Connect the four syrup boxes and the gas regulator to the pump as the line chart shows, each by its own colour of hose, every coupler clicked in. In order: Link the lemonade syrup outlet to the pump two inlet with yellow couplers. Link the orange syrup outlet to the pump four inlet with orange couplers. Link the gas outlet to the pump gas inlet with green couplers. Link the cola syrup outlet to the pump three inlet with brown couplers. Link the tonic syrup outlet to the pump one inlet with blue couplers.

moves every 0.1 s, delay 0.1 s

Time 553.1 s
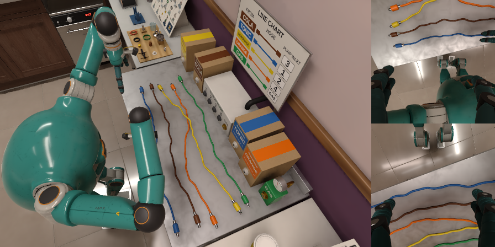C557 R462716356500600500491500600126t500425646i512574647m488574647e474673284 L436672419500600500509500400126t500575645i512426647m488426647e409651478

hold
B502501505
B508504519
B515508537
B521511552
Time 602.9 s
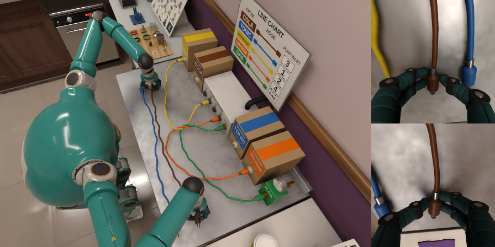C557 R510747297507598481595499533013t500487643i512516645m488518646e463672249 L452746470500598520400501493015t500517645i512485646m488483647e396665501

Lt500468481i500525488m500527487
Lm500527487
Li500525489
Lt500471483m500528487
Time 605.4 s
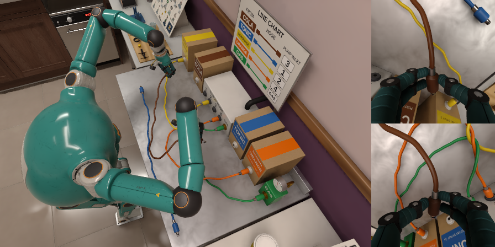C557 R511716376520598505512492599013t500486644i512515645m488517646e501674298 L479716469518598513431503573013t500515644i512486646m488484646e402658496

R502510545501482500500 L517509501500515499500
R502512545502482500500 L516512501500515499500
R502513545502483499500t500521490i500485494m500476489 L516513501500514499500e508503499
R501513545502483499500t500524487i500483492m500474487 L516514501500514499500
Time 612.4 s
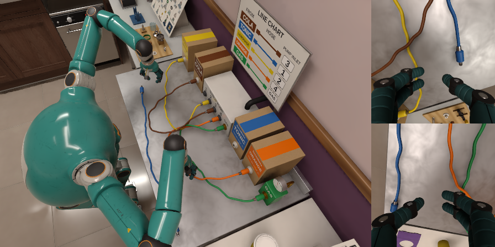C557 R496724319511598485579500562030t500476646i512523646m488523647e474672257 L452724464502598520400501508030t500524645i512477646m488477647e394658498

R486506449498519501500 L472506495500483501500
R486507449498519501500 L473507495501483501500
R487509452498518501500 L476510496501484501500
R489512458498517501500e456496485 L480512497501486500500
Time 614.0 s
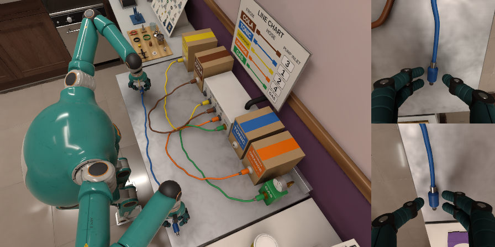C557 R489742290503598479594504533030t500476646i512523646m488523647e444668244 L439742463497598521401500484030t500524645i512477646m488477647e390664502

R501517497500499500500 L500518504
R500509498 L499510502
hold
Rt500505500i500498501m500495500 Lt500495500i500503501m500505500
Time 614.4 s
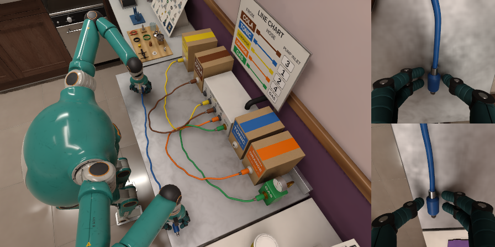C557 R489746289504598479594503534029t500476646i512522645m488523647e445667244 L439746464498598521401501486030t500524645i512477645m488477647e390665502

Li500503501
Rt500505500m500495500 Lm500505500
Rt500505500i500497501m500495500 Lt500495500i500503501m500505500
Rt500505500m500495500 Lt500495500i500503501m500505500
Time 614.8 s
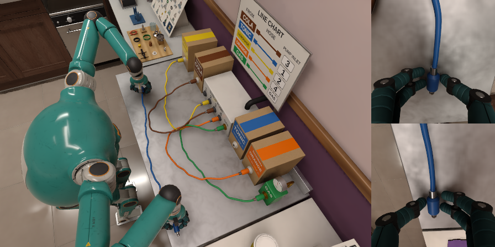C557 R490746289504598480594503534021t500481646i512522645m488518647e444667244 L439746464499598521401502486022t500519645i512478646m488482647e389665502

Rt500501500i500502501m500499500 Lt500500501m500501500
Rt500512495i500492498m500490496 Lt500501500i500504501
Rt500524487i500482494m500480491
Rt500533480i500474490m500472486 Li500505500
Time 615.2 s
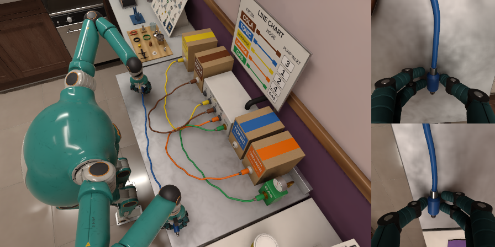C557 R489746289504598479594503534015t500485644i512517644m488518647e444667244 L439746464499598521401502486022t500519646i512479647m488482647e389665502

Rt500529482i500480492m500471486
Rt500529482i500480492m500470485 Li500505500
Rt500529483 Li500505500
hold
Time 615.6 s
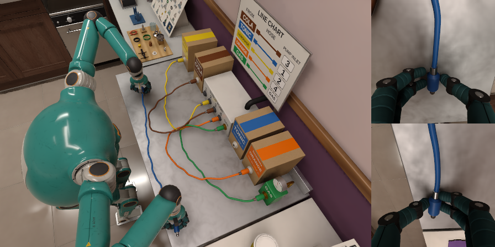C557 R489746289504598479594504534013t500487643i512516644m488517647e445667244 L439746464499598521401502485020t500519646i512482646m488482647e389665502

hold
Li500504501
Lt500492497i500504499m500507498
Lt500479491i500514495m500517494
Lt500469483i500523489m500526488
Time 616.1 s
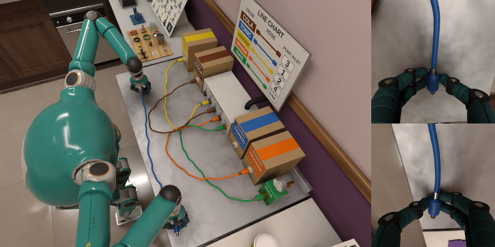C557 R489746289504598479594504534013t500487643i512516644m488517647e445667244 L439746464498598521401501485015t500516645i512484645m488483647e389666502

Lt500469482i500524489m500528486
Li500524489m500529485
hold
hold
R499491503500498500500t500528484m500469484 L500494498500502501500
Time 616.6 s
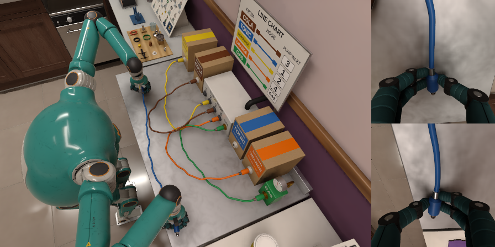C557 R489746289504598479594504534013t500487643i512516644m488517647e445667244 L439746464498598521401501486013t500514644i512485645m488484646e390665502

R499480507500495500500 L501485496500503501500
R502472513500491500500t500526486i500482493m500471485 L505475494500506500500t500473485i500521491m500527487
R507469519500487500500t500521490i500486495m500475488 L510470492499509500500t500478489i500517493m500523490e502486494
R512472524500484500500t500519491i500488496m500476489 L516471491499512501500t500480491i500516494m500522491
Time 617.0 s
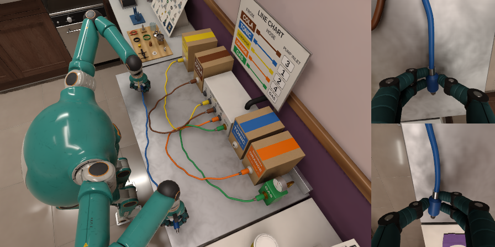C557 R490737294506598480590503543013t500487644i512516644m488517647e446668244 L440738462499598521400501493013t500515644i512485645m488484647e390662501

R516478526500482500500t500523489i500485495m500474488 L522475491500514501500
R517480528501482501500t500522489i500486495 L525478492500516500500t500479490
R517480528501482501500t500520491i500488496m500476490 L525479492500516500500
R516480528500482500500m500476489 L524479492500515500500
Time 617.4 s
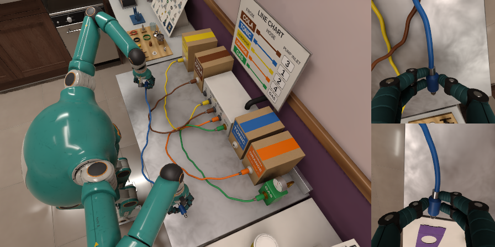C557 R497727305511598483575503566013t500486644i512516645m488517647e460670248 L450727459503598520401500515013t500515644i512486645m488484647e396657497

R516481527500483499500 L524480492499515500500
R517482527501483500500 L525482492499515500500
R517484528501482500500 L524485492500515500500e514491491
R517488527500482500500 L524488492500516500500e514492491
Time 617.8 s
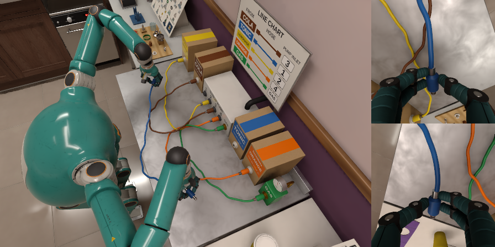C557 R504719318515598487555503583014t500486644i512516645m488517647e473671256 L461719455507598519407500537013t500515644i512486645m488484647e403653494

R517491527500482499500 L525490492499516500500e515495492
R517495528501482499500 L525494492499515500500e516497492
R517498527501482500500e519501519 L525498493500515500500
R517500527501482500500e517499519 L525500492500515500500
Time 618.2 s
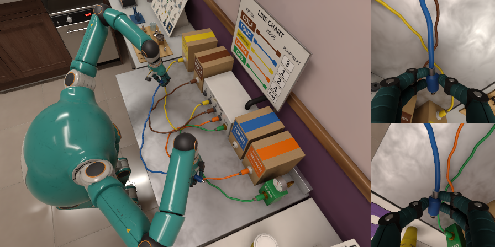C557 R512715330518598492530502595014t500486644i512516645m488517647e483672264 L472715452511598516418500558013t500515644i512486645m488484647e410651490

R517503528501482499500 L525503492499516499500
R517508527500483499500 L524507492499516499500
R517510527500483500500 L524509492500515500500
R517512527501482500500 L525511492500515500500
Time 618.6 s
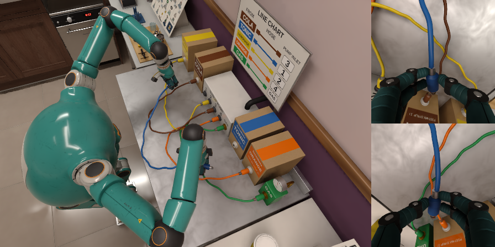C557 R519717342520598498504502600014t500486644i512516645m488517647e490674273 L483717448515598513434500575013t500515644i512486645m488484647e418653487

R517513527501482499500 L525512492499515500500
R517513527501482499500 L525513492499515500500
R517514528501482500500 L525514493500515499500
R518515527501482500500 L526517495500515499500e517510493
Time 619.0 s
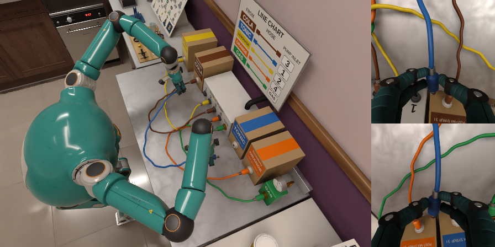C557 R527723354519598504476501597014t500486644i512516645m488517647e496679282 L494723445516598509453500588013t500515644i512486645m488484647e427657484

R519517525501483499500 L525519497499513500500e517510492
R519521520500487499500t500523488i500485494m500474487 L521520500499510500500
R519523514500491499500t500522490i500486495m500475488 L517520503500506499500m500522490
R516521509501494500500t500521490i500487495 L514518504500504499500
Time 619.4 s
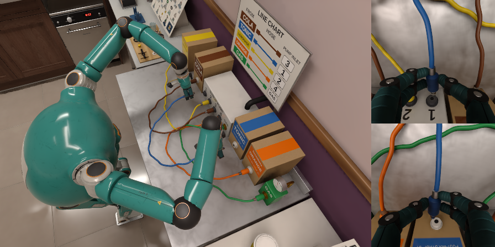C557 R535732365518598509455500589013t500486644i512516645m488517646e501684289 L504731444518598505470500595013t500515644i512486645m488484647e433662482

R512518506501496500500t500520491i500488496m500476489 L511515503t500479490
R507510502500498499500 L506508502500501500500
R503503500
Ri500488495
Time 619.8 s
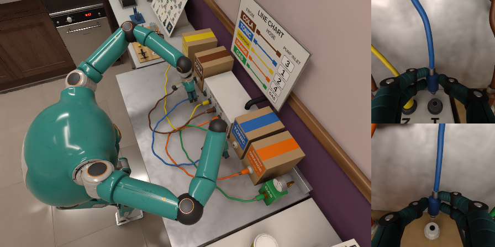C557 R539738367518598510450500587014t500486645i512516645m488517646e502687291 L508736446518598505473500596013t500515644i512486645m488484647e435665481

hold
R500500501
R506498504500499502500 L506499503
R512495507499499503500 L513499506500500499500
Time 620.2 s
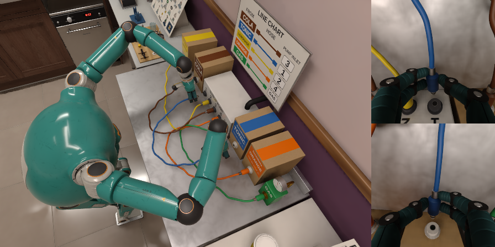C557 R540738367518598510450500587014t500485645i512516645m488517646e502687292 L508736446518598505473500596013t500515644i512486645m488484647e436665481

R513496507499500503500 L514500506
R511498505e503498511 L512500505
R509500503e502497508 L510499504
R509500504 L509499503
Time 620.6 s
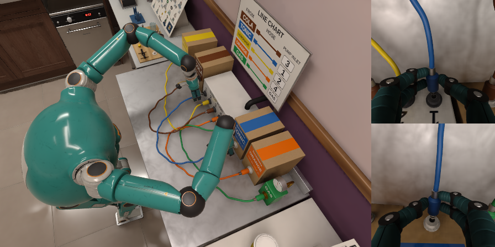C557 R545736369514599509450499587014t500485645i512516645m488517646e504686298 L514736448519598505472500596013t500515644i512486645m488484647e438667479

R510500505 L510500504
R513500505 L513500505
R515500506t500524488i500486494m500474487 L515500505t500476488i500518492m500524488
R516500507t500527486i500483493m500472486 L517500506t500473485i500521490m500527486
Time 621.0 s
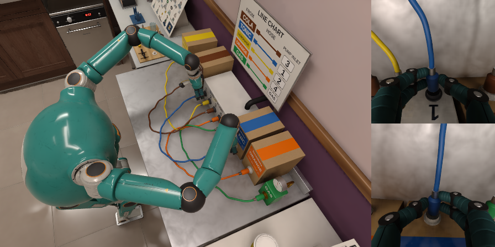C557 R548737371513599509450499586014t500485645i512516645m488517646e505687302 L517736450518598505472500596013t500515644i512485645m488484647e441669477

R515500506t500529483i500480491m500470483 L516499506t500470483i500523489m500529485
Rt500531481i500479491m500473487 Lt500469481m500527487
R511499505501500498500
hold
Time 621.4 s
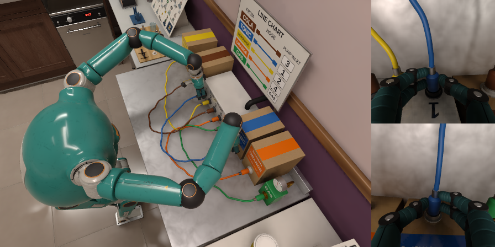C557 R550737371513599508449500586013t500486644i512516645m488517646e505687303 L519736450517598505473500596013t500515644i512485645m488485646e442669476

hold
R507500503 L508499502e500495498
R503500502 L505499501
R500500501 L501499500
R497499500 L498499499
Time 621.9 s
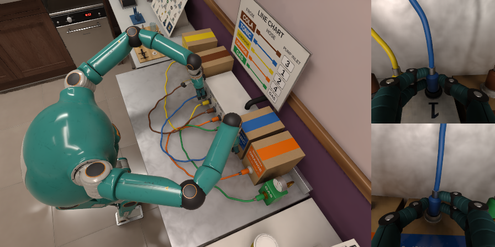C557 R550737371514599509449500586013t500486644i512516645m488517646e505687302 L518736450518598505473500596013t500515644i512486645m488484646e440668477

R496499499 L498499498
hold
hold
R499500501t500524487i500485494m500479491 L500499499t500476488i500518493m500521491
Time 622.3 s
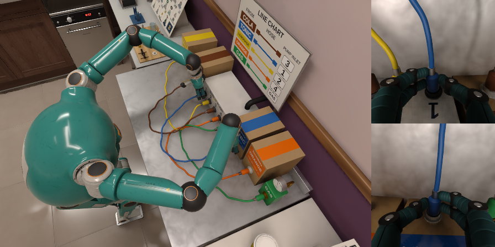C557 R549737371515598509450500586013t500486644i512516645m488517646e505687301 L518736450519598505472500596013t500515644i512486645m488484646e440667478

R500500501t500509496i500495498m500492497 L501499500t500491497i500506498m500507498
R500499501t500499500i500501500m500501500 L502499500t500501500i500499500m500499500
R499498500t500498500i500502500m500502500 L501498500t500502500i500498500m500498500
R496489499t500497500i500503500m500503500 L497490499t500503500i500497500m500497500
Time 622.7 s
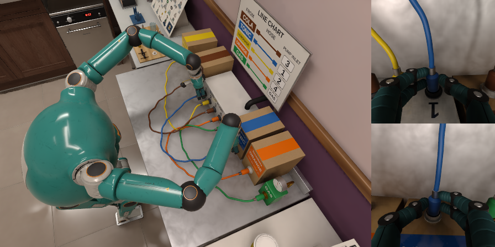C557 R549736371514599509450500586016t500484645i512517645m488518647e505687301 L518736450519598505472500596016t500517645i512484646m488483647e440668477

R492479496t500497500i500504500m500504500 L492479497t500503500i500496500m500496500
R484471490t500495500i500503500m500504500e495485487 L481471496t500505500i500495500m500495500
R475468484t500494501i500503501m500504500e492481479 L471468495
R468470478t500487501i500511501m500511500 L461470495t500512501i500488501m500489500
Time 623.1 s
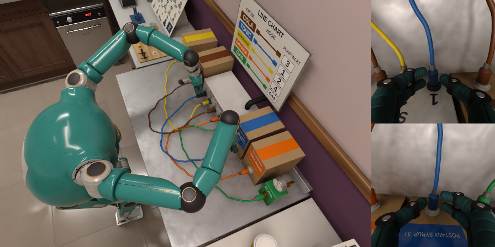C557 R544727368515598509450500586024t500480645i512521645m488522647e502681295 L513726449519598505472500596024t500521645i512480646m488479647e434661480

R465473475t500482501i500517502m500516500 L456474495t500517501i500483501m500484500e469481515
R464476474t500485500i500515501 L455477495e469484514
R465477475 L457478495i500490500e471487512
R472481480 L466483497e477491509
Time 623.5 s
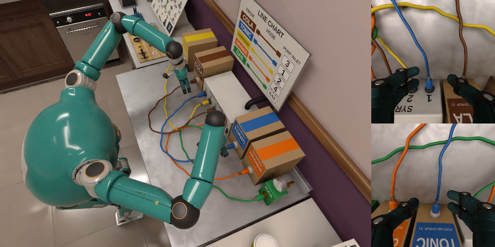C557 R529715358515598509450500586055t500463646i512535647m488536647e496675282 L494715446520598505472501596055t500537646i512465647m488465647e420654487

R481487486 L476488498
R491494493i500501500 L489494499
hold
R500500500 L500500500
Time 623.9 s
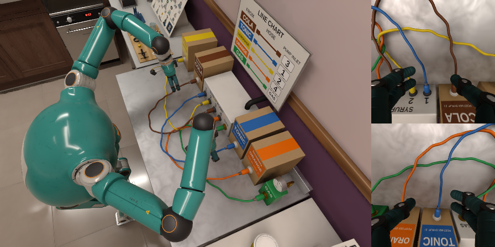C557 R522710352515598509450500586059t500461645i512537647m488538647e493674278 L486710445519598505472501596059t500539646i512462647m488463647e416653488

hold
hold
hold
hold
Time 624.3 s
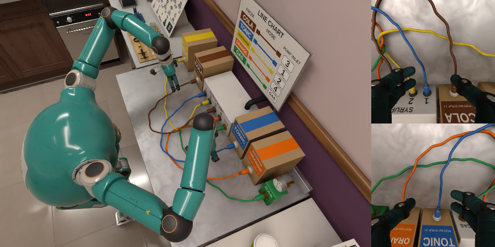C557 R522710352514599509450499586059t500461645i512538647m488538647e493674278 L485710445519598505472501596059t500539646i512462647m488463647e416653488

hold
hold
hold
hold
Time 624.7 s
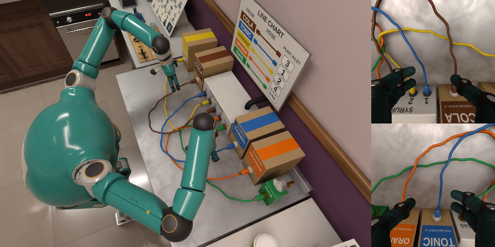C557 R522710352514599509450499586059t500461645i512538647m488538647e493674278 L486710445519598505472501596059t500539646i512462647m488463647e416653488

done
